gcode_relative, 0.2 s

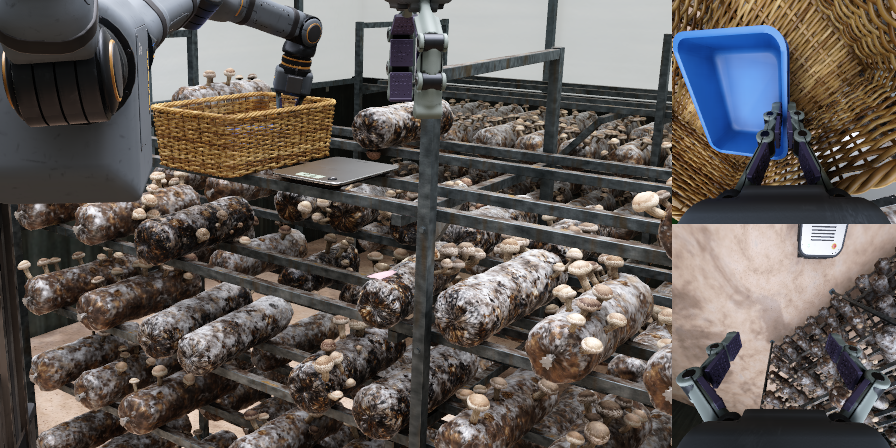R 402 -336 1434, 0 0 -100, 0 100 0, 106. L 360 741 1236, -18 10 -98, 98 1 -18, 4. Camera 227 -1112 1539, 13 96 -26, 99 -13 1

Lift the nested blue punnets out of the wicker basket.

T2 G91 G1 X-1.1 Y-1.2 Z1.4 A0.0 B0.0 C0.0 S0.0
